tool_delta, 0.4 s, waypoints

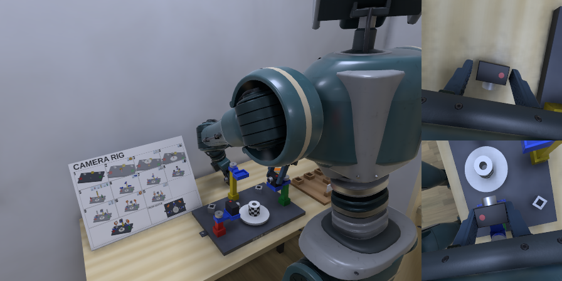R 202 510 796, -31 94 -16, -46 0 89, 43. L 48 627 1003, 34 93 16, 42 0 -91, 60. Base. Camera 662, -2 40 92, 100 6 0

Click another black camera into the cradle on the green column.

R498500505500500500491 L499499504500500500500 B500500500
